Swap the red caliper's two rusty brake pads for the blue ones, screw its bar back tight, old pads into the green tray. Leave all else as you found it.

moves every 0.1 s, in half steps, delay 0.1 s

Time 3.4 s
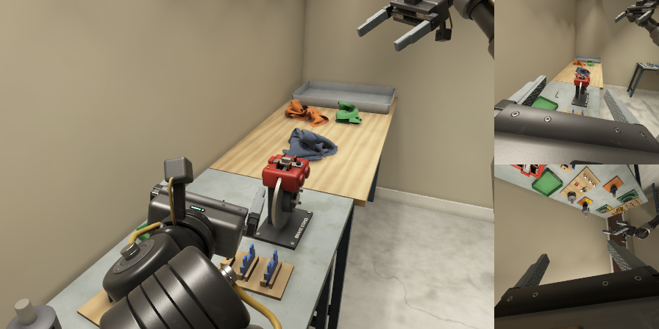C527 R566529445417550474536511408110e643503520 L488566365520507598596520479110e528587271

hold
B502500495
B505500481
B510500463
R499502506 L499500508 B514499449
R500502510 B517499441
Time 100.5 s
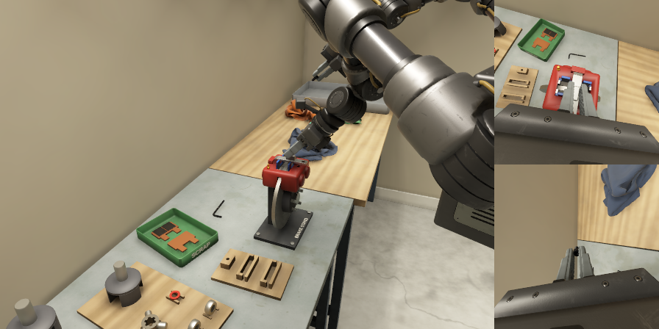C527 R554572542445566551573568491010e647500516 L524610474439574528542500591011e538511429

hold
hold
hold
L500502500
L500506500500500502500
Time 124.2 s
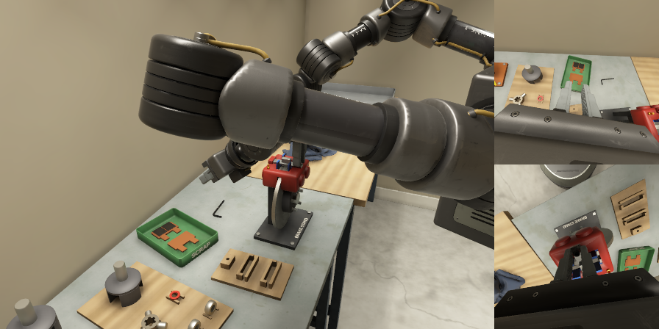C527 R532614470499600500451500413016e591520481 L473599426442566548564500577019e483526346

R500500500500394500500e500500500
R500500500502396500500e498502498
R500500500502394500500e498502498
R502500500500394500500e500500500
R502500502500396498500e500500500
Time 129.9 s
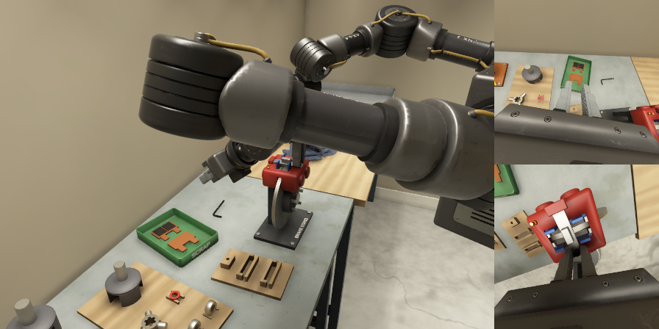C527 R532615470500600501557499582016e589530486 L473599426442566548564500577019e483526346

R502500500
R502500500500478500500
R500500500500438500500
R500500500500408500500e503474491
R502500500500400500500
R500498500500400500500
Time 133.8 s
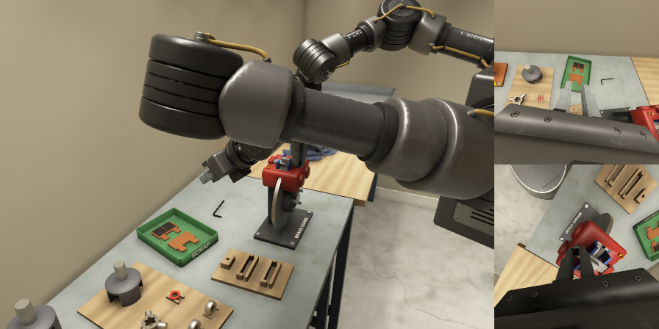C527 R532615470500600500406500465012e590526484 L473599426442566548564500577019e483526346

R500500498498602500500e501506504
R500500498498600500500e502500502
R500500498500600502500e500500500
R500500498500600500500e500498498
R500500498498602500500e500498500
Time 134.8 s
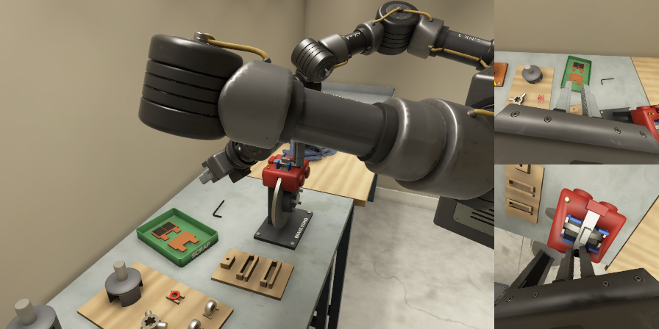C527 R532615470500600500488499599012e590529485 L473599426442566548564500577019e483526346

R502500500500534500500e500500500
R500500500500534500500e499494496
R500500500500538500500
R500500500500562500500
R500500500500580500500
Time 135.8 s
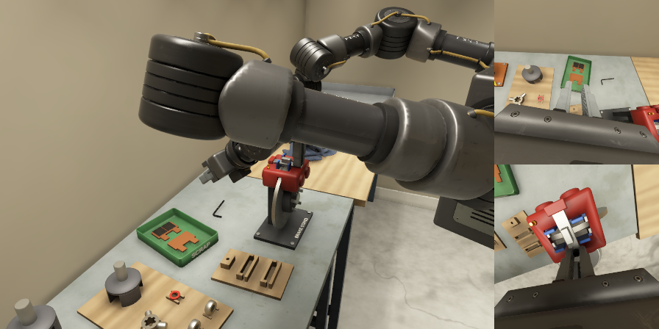C527 R532615470500600500557500582012e589531486 L473599426442566548564500577019e483526346

R500500500500516500500
R500500500500530500500
R502500500500522500500
R502500498500508502510
R502500498500502500506
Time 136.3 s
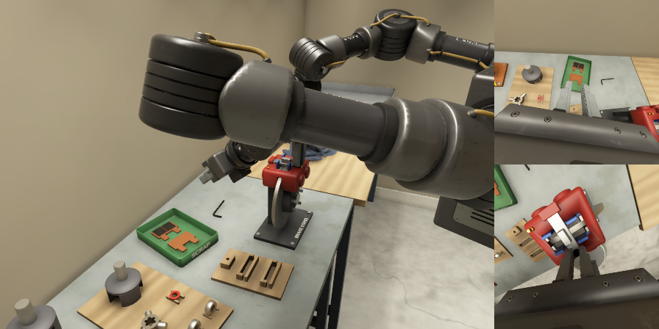C527 R532615470500600500568500573012e589532486 L473599426442566548564500577019e483526346

hold
hold
hold
hold
R500498500e502490498
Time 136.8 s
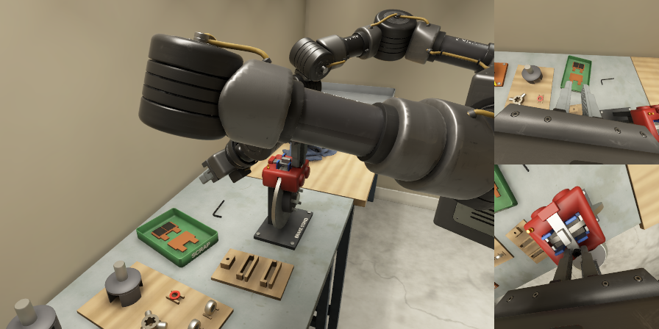C527 R532615470500600500569500572018e589532486 L473599426442566548564500577019e483526346

R500488502e503478495
R500474502500500500522e505466491
R500466500e507466493
R502464500
R500476500
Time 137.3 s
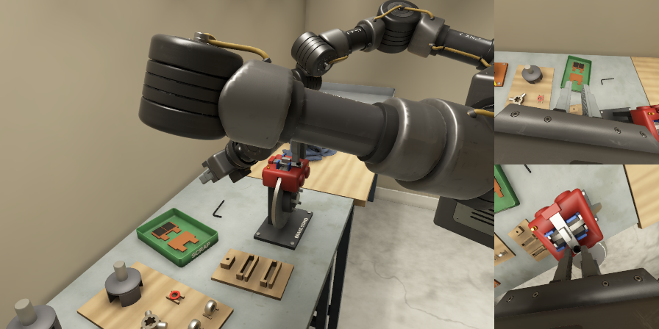C527 R532611470500600500569500573018e590526485 L473599426442566548564500577019e483526346

hold
hold
hold
R502500500
hold
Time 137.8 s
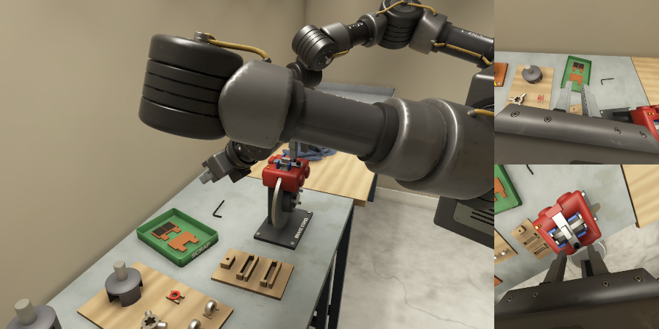C527 R532608470500600500569500573040e590525484 L473599426442566548564500577019e483526346

hold
hold
B500500499
B504500491
B512500475
L501500506 B519499457
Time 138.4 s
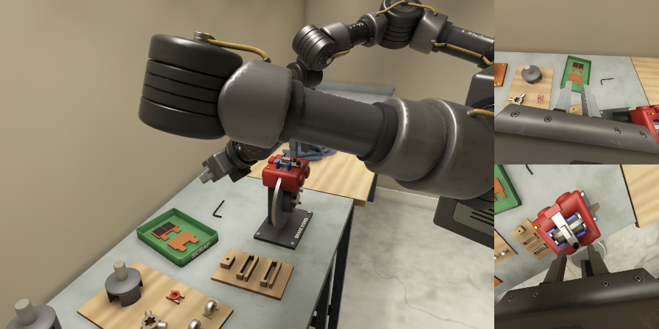C527 R533607471500600500569500572040e591525485 L474599428443566548564500577019e483526348

R500504512 B525499444
L500504514 B529498437
B530498434
B528498438
B524499446
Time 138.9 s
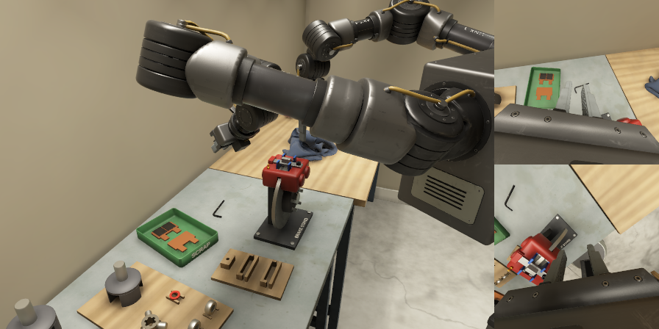C527 R545608502500600500583500556040e605525503 L478600473454566559579500561019e471525392

B518499460
B512499474
L499498494
R497498494 L497496492
L498496490
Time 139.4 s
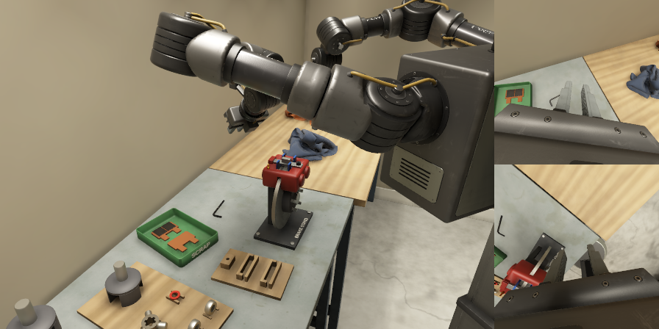C527 R556608520500600500590500544040e616525513 L486600500462566565586500550019e468525420

hold
hold
hold
hold
hold
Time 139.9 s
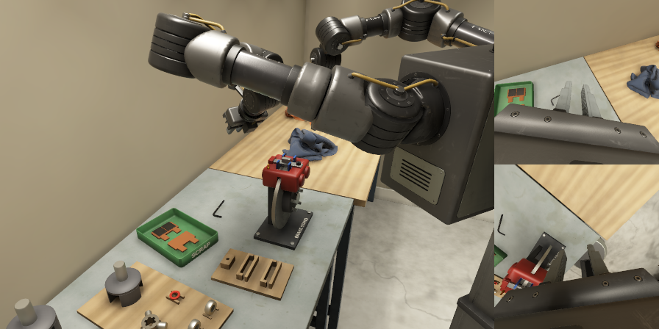C527 R556608519500600500590500545040e615525512 L486599498462566565586500551019e467526419

R499498496
hold
R509500507501500504490 L498506502499494496511
R529502520507500517500e570516558 L493528505500472486500
R551502530511500531500e618564597 L487546508503452477500
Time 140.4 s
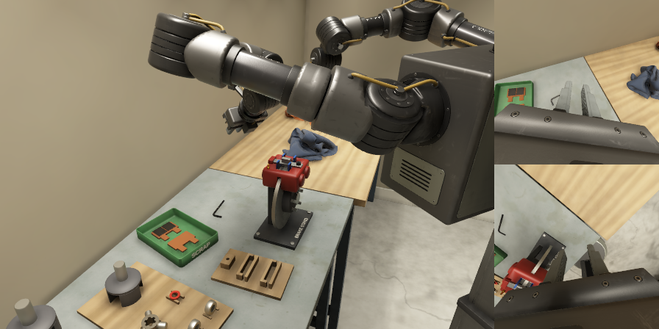C527 R556607519499600501590501545040e617525514 L485600498462567564585499552024e468525420

R568498544514500540500e648608605 L488554514502444473500
R577496555517500544500e655618583 L488558512502440471500
R577494551517500544500e657606557 L485558508501438469500
R576492545519500544500e668580537 L482560503503438469500
R573492541519500544500e670562514 L483560505503440469500
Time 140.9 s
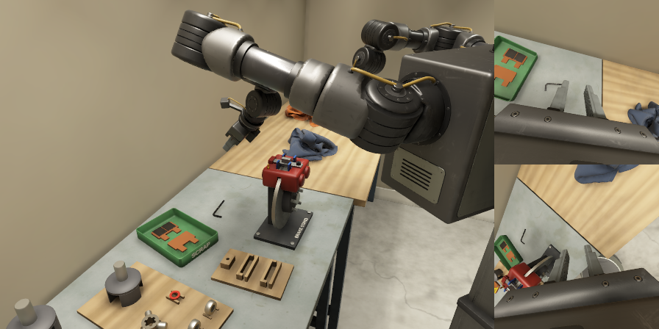C527 R574607531464592514585526546030e655549536 L481615500452577542545480587030e475527438

R571492540517500542500 L485562506501438469500
R562492535514500536500 L489558510502440471500
R547496527508500527500 L489562510501440469500
R520498513504500514500 L487562510503440469500
L485562506503438469500
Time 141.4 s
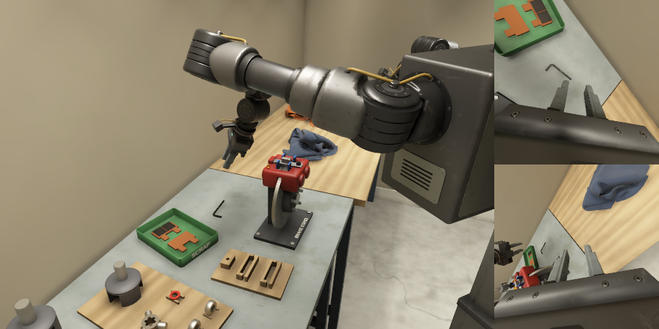C527 R591605541435571526572547551030e695565536 L478631503459589517484474595030e478538447

L485562508503440469500
R498500500500500500500 L490560512503440469500
L494556513504440471500
L496556513502440471500e513548516
L494558513502442471500e516550514
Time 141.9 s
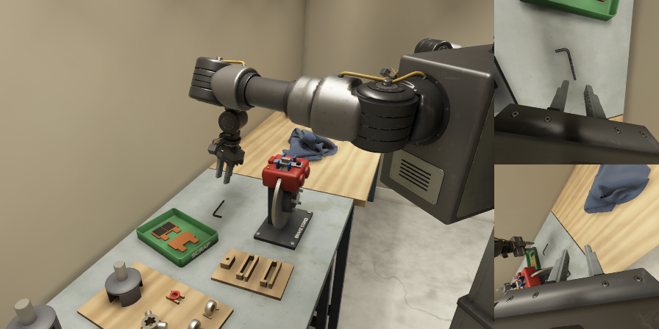C527 R591605541433570526571548551030e697566535 L474648505481598502428485567030e479552451

L492562511502448475500e516556514
R498500498 L493562507503468483500
L496552503503486493500
L500526502
L502506500500500500500
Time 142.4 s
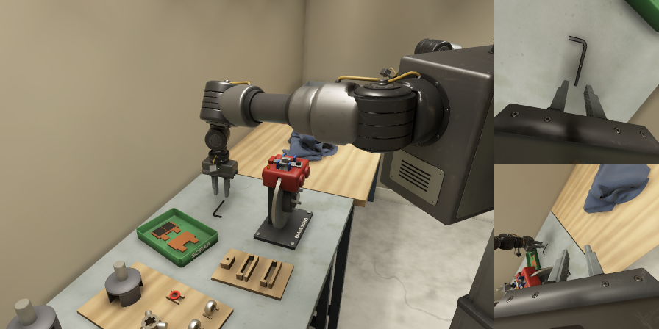C527 R591605541433570526571548551030e697566535 L473664508500600500406500535030e483566455

hold
hold
L500502500500500500492
L498506500
L500508502
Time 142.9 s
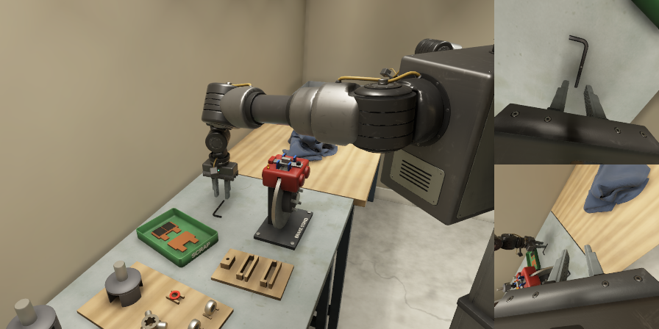C527 R591605541433570526571548551030e697566535 L473665508500600500406500535030e484567455

L500510502
L500510502
L498510500
L498510500
L500512500
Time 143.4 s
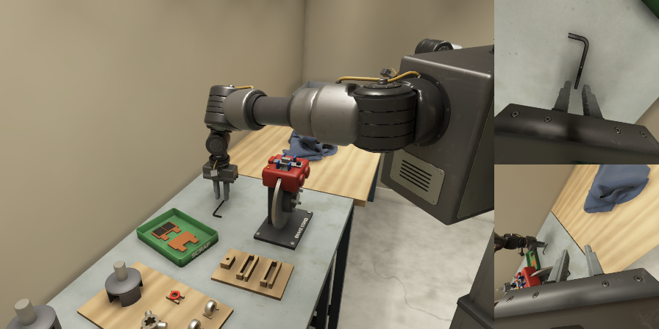C527 R591605541433570526571548551030e697566535 L473668508500600500406500535022e485569456

L500512500
L500512500
L500510500
L500510500
L500510500
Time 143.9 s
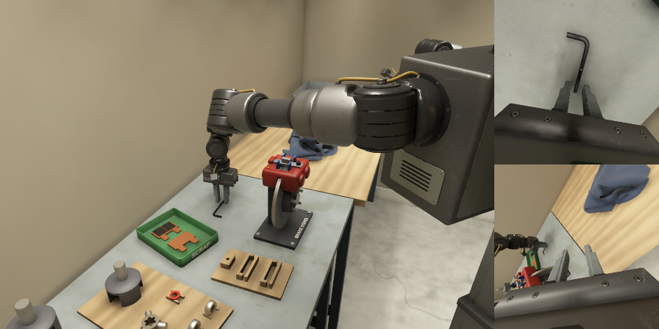C527 R591605541433570526571548551030e697566535 L473671508500600500406500535022e486571457

L500512500
L500500500
hold
hold
hold
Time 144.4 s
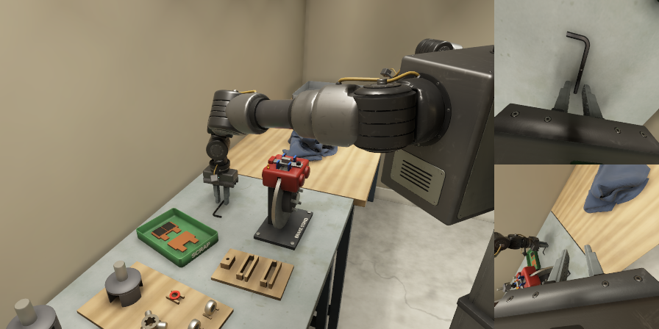C527 R592605541433570526571548551030e697566535 L473672508500600500406500535022e487572457

hold
hold
L500500500500500500478
hold
hold
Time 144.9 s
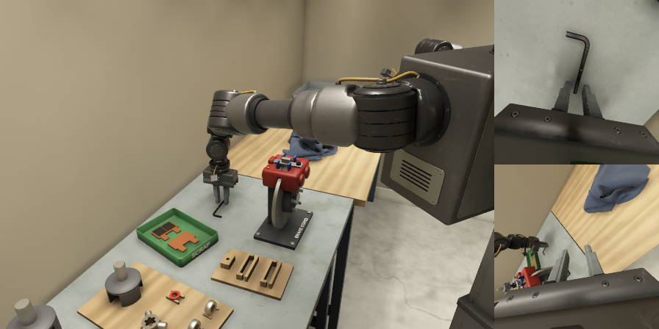C527 R591605541433570526571548551030e697566535 L473672508500600500406500535020e487572457

hold
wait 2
L500498500
L500490500
L500476500
L500458498
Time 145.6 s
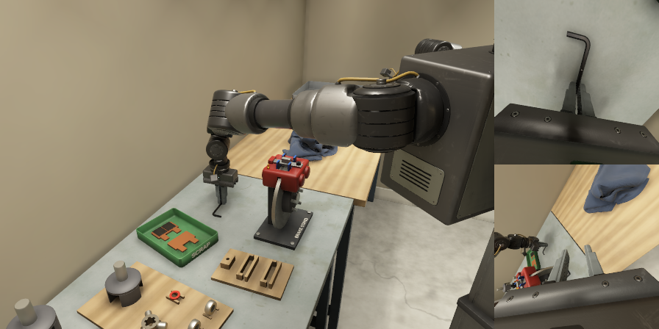C527 R591605541433570526571548551030e697566535 L473672509500600500406500535005e486571457

L500440500
L502424500
L502408500
L500402498
L500402500e489434492
